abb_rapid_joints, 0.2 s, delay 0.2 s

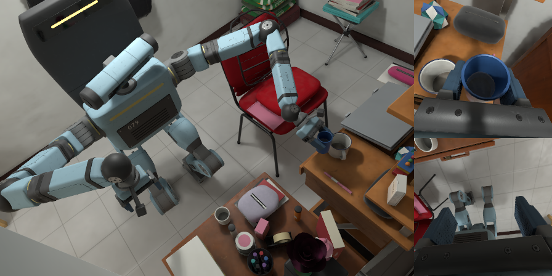R joints 127 34 -101 89 -60 101 -125, 578 -195 419, 0 0 -100, 0 -100 0, 94. L joints 109 61 -122 100 26 -42 -92, 739 466 166, 89 15 -42, 17 -98 1, 54. Torso joints 127. Camera 1093 -133 1191, -56 22 -80, 60 77 -21
T_ROB_R: MoveAbsJ [126.8,34.2,-100.5,89.0,-59.9,101.1,-125.0], vmax, fine, tool0;
T_ROB_R: g_MoveTo 94.0;
T_ROB_L: MoveAbsJ [108.8,61.1,-122.2,99.7,25.6,-42.5,-91.6], vmax, fine, tool0;
T_ROB_L: g_MoveTo 54.4;
Set_torso [127.3];

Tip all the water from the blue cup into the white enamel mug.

T_ROB_L: MoveAbsJ [103.7,60.4,-117.5,94.5,25.1,-39.8,-80.4], vmax, fine, tool0;
T_ROB_L: g_MoveTo 44.4;
